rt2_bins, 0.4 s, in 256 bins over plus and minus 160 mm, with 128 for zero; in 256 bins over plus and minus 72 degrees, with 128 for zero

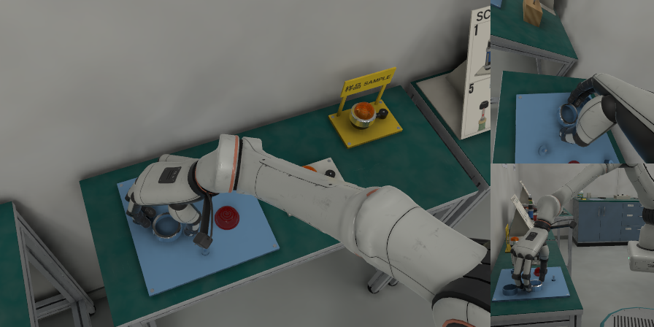R 547 506 25, 0 0 -100, 34 94 0, 67, tips 21 23 177, 34 111 178, 9 111 178, -14 57 94, -30 56 85. Camera 147 393 880, 53 -4 -84, -2 -100 4

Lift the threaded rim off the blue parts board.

0 128 128 128 128 128 128 155 128 133 128 127 124 128 128 124 128 128 128 128 128 128 127
